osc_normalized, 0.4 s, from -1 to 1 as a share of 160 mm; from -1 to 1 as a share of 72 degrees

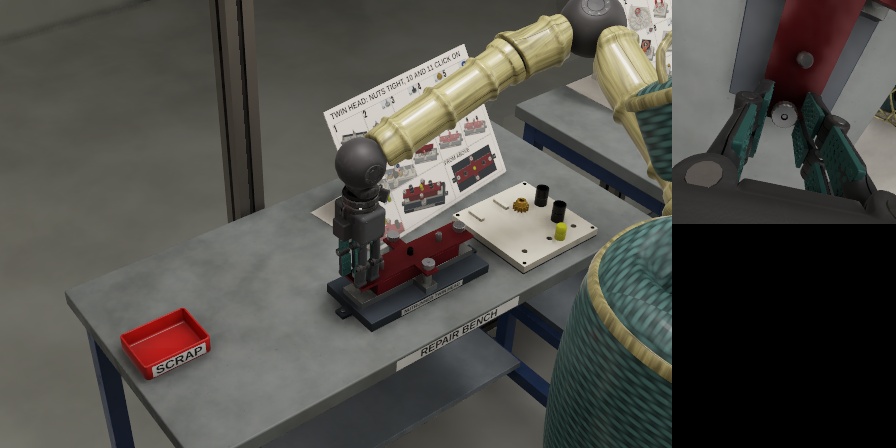R 639 26 93, 1 -1 -100, -100 8 -1, 31. Base. Camera -318 967 1211, 59 -54 -60, -68 -73 0

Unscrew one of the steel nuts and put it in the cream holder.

[0.003, 0.005, -0.003, 0.006, -0.001, -0.640, 0.45, 0.000, 0.000, 0.000]
